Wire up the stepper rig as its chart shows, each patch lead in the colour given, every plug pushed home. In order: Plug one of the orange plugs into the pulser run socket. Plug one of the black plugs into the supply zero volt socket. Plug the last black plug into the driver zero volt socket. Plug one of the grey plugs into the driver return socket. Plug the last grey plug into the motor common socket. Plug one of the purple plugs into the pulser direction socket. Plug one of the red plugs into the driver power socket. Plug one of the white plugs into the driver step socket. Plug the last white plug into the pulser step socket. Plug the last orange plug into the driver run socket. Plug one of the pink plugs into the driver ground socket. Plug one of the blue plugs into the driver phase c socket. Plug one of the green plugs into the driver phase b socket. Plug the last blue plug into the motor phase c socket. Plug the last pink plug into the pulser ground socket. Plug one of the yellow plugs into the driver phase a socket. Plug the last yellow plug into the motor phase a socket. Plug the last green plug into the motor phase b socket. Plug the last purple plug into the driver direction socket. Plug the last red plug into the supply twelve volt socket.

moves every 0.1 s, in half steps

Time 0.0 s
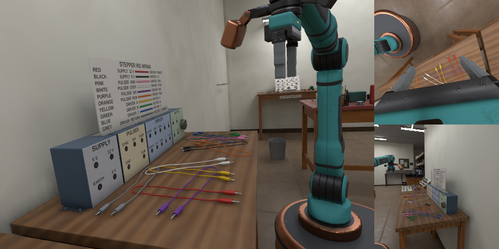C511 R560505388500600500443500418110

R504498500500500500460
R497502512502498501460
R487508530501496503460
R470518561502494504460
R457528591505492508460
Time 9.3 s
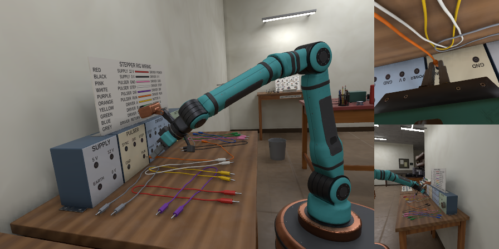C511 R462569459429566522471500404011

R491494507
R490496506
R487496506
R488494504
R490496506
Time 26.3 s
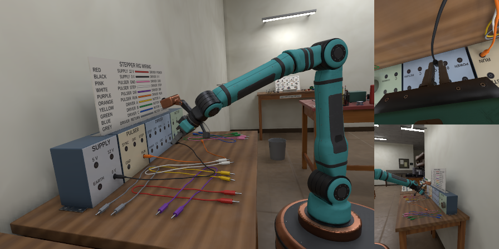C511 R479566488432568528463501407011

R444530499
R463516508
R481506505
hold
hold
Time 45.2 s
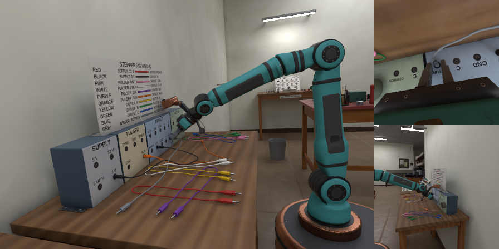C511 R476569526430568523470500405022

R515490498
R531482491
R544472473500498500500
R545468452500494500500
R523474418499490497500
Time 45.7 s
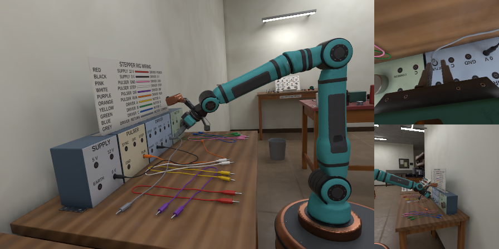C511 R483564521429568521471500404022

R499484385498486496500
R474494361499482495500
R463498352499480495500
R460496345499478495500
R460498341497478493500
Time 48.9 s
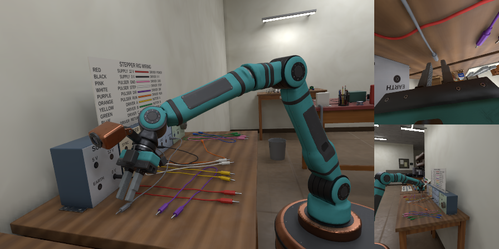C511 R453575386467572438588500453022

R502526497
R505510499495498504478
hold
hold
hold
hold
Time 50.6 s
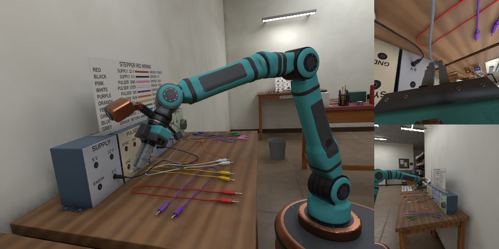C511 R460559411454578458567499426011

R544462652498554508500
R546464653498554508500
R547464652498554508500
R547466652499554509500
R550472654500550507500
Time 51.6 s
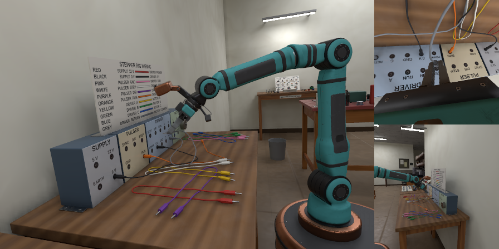C511 R480550480429571499501499400011

R553526648502522504500
R554528651502520504500
R552530650502520501500
R552532647502518501500
R551534645502518501500
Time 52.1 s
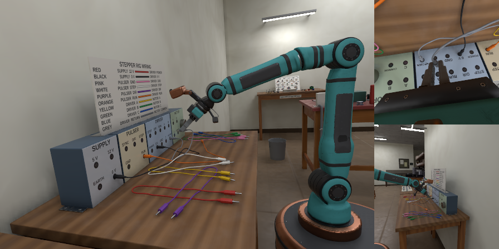C511 R491557513429569510485499401011

R554536644502518504500
R552534643502518504500
R545534639503518502500
R518536622502514501500
R487536599502510501500
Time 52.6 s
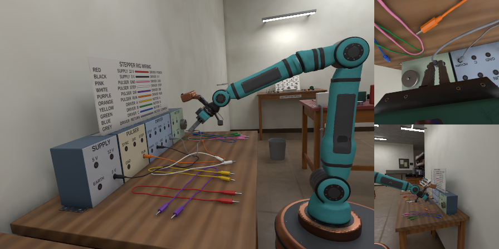C511 R500565543429567520473499404011

R463534566503506499500
R456526539
R466514517
R483506506
hold
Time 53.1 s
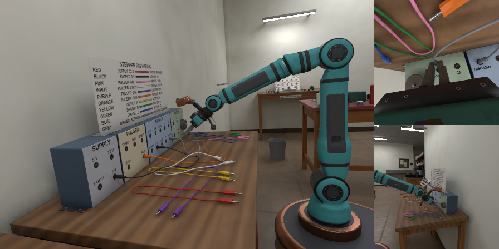C511 R492571553430568522470500405011

hold
hold
hold
hold
hold
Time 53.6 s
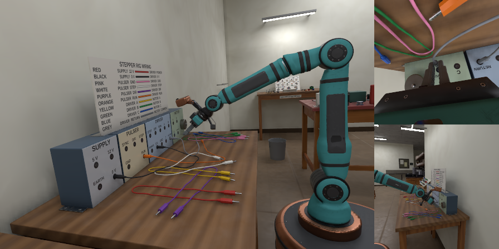C511 R492571553430568522470500405011

hold
hold
hold
hold
hold
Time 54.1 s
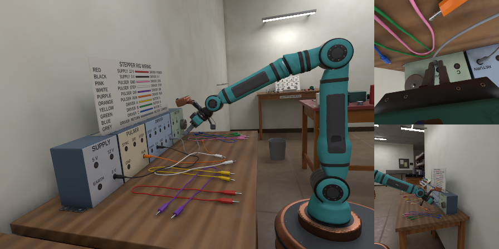C511 R492571553430568522470500405011

hold
hold
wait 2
R496490502
R492484505498500499500
R487486506
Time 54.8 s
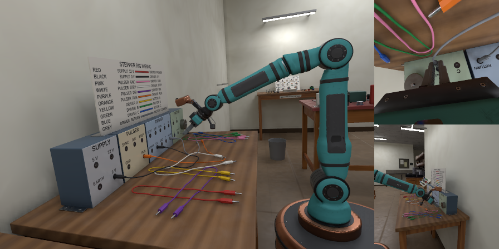C511 R491569553430568522470500405011

R484492507
R483496506
R485496505
R491496504
hold
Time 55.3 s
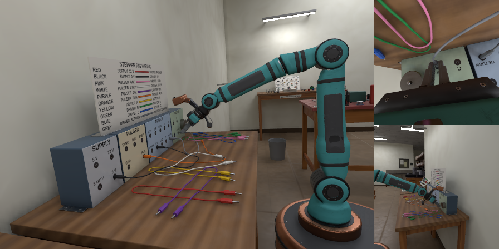C511 R488569554430568522470500404011

hold
hold
R493498503
R485498505
R480498507
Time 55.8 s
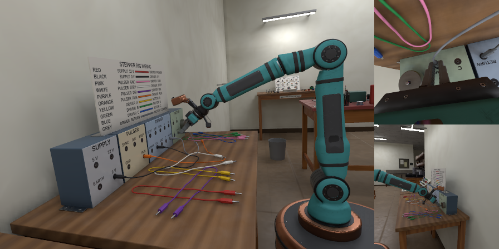C511 R486568555430568521470500404011

R480498507
R483500506
hold
R496498502
R500498500
R503498499
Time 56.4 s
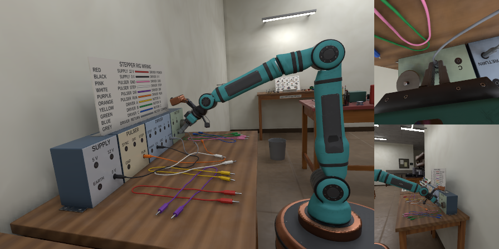C511 R485569555430569521470500404011

hold
hold
R502498501500500500515
R500498500500500500511
hold
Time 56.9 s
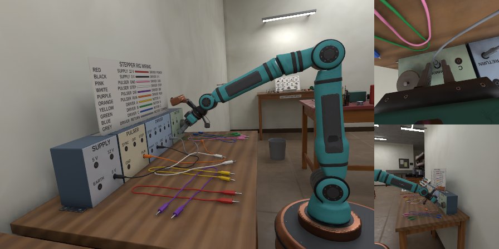C511 R485569555430568522470500405022

hold
R507494497
R520486493
R537476485
R550468467500498500500
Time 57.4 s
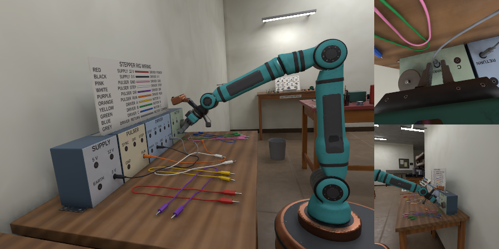C511 R488567554430568522470500405022

R551468442501496498500
R532478407499490497500
R508486377499486497500
R490498352498484496500
R485500342499482495500
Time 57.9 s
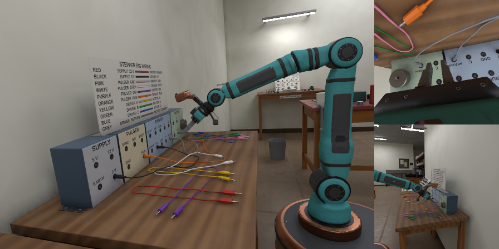C511 R493563533430569517477500403022

R483500338499480495500
R482498340499480495500
R481498337498480496500
R482498335498480496500
R483500334498478496500
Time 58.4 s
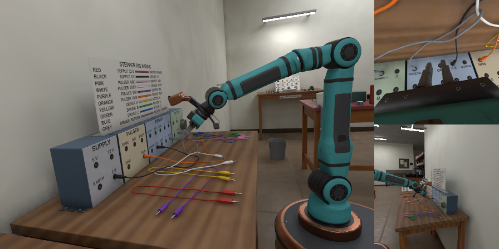C511 R489563497431572507491501400022

R482500335497474493500
R483500334498470492500
R482500331499464490500
R483500329499458490500
R484504328500452488500
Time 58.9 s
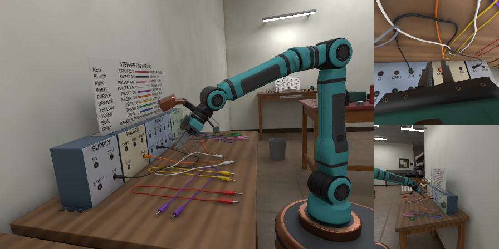C511 R485564460436576492515501401022

R486504329500448488500
R489502328501446487500
R490496329503444488500
R491494332504442489500
R492494334504442489500
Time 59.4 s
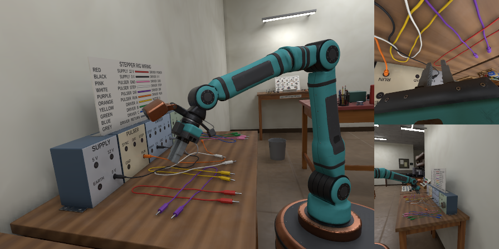C511 R483564423451582471552502415022

R491498339505442487500
R489500347506446490500
R486502359505450491500
R491502387504460493500
R495500415503470495500
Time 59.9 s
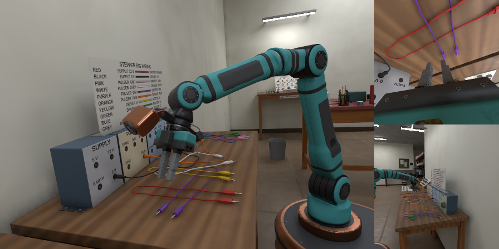C511 R481565390471588461581501442022

R497498450502482497500
R500496477
R501498494498496499500
hold
hold
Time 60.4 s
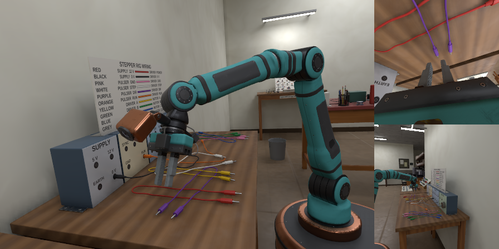C511 R480565384476588460586500449022

hold
R500512496489498507500
R499528490477494514500
R498546487464492521500
R496554488457490525500
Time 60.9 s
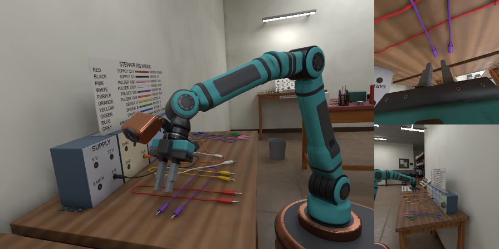C511 R480569382472581449587500452022

R495554492462494521500
R498546496475496515500
R501528498
R503514499495500504478
R503500499497500501500
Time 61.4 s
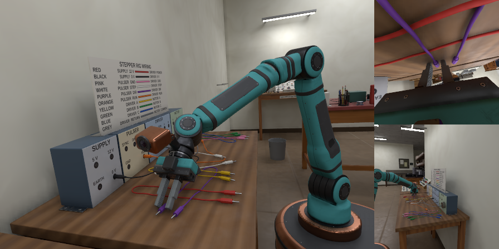C511 R479578381466567434589500454021

R501500498
hold
hold
hold
hold
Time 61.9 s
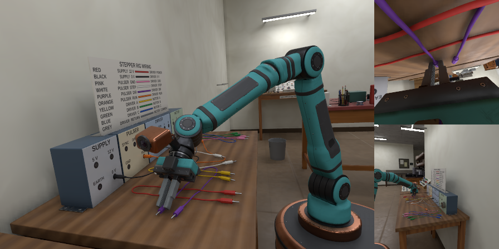C511 R479578381466567434589500455011

hold
hold
hold
hold
hold
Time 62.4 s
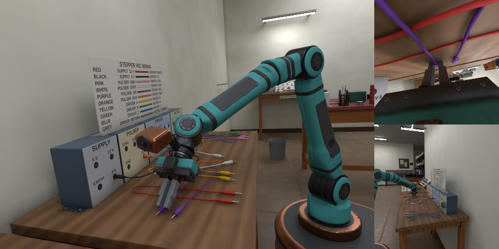C511 R479578381466567434589500454011

hold
hold
hold
R502482497509502496500
R502462497517504491500
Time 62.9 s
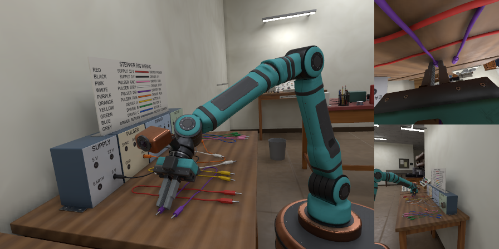C511 R479578381466568434589500454011

R501438503523508488500
R500426519524518487500
R493428551518536490500
R486438582508556495500
R479452609498572503500
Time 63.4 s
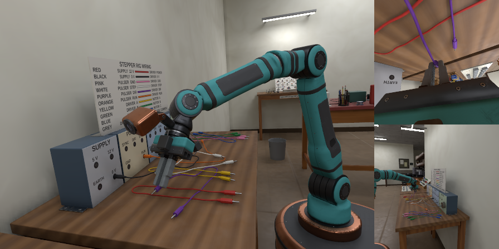C511 R477565388462579452578499438011

R477464621495578509500
R477470624495580513500
R479474625496578514500
R483472622498576515500
R483470622498576515500
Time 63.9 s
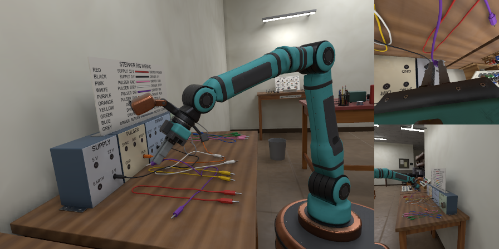C511 R472558415435573479530499405011

R484472624501576514500
R479474620501574514500
R466478615503568514500
R454486601503556511500
R448494571503536507500
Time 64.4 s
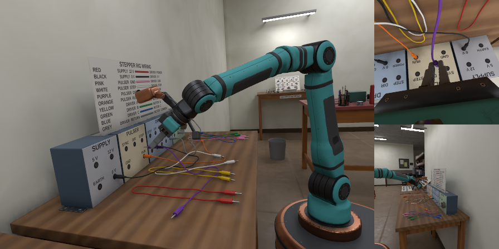C511 R465553440427566516477499403011

R454500542
R471498518
R488498509
hold
hold
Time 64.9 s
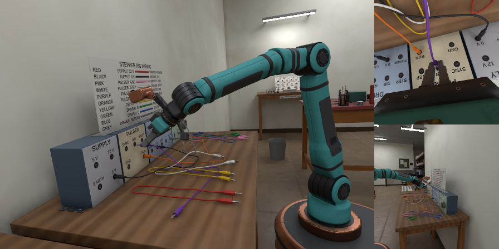C511 R458553446428565522470500405011

hold
R499494502501500498500
R495490504500500496500
R491488504
R488490504
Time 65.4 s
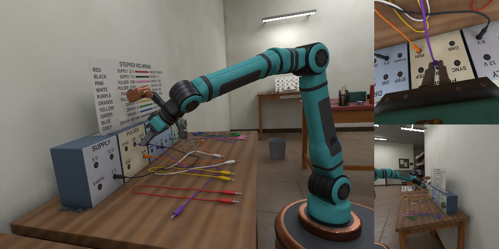C511 R456552446429567522470501405011

R488494504
R490494506
hold
hold
hold
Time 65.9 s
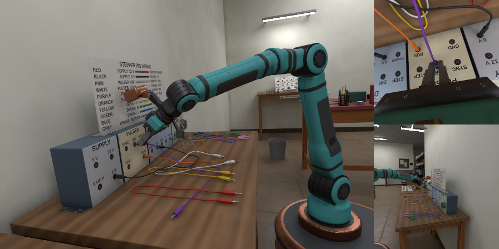C511 R455552447430567522470500405011

hold
hold
R492496505
R486496508
R479496511
R479496511
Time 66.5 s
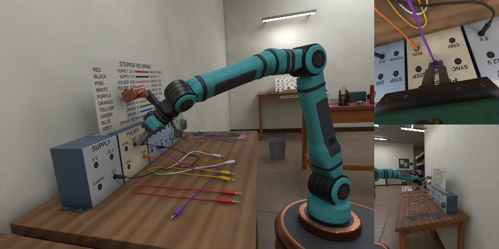C511 R453552448430568522471500404011

R482496510
R489496507501502503500
R497496505
R501496503
R503496502
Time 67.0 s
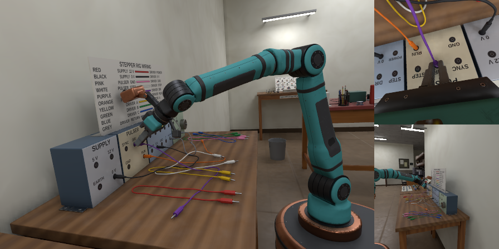C511 R452552448430568522470500405011

hold
hold
hold
R504496500500500500500
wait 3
R503496499
hold
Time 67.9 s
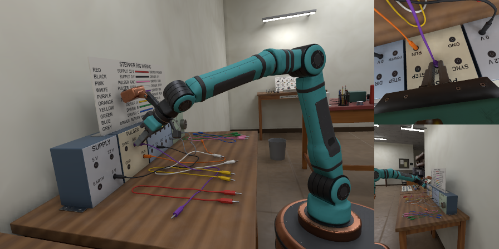C511 R452552448429567522470500405011

hold
hold
R504496500500498500515
R504496500500498500511
hold
hold
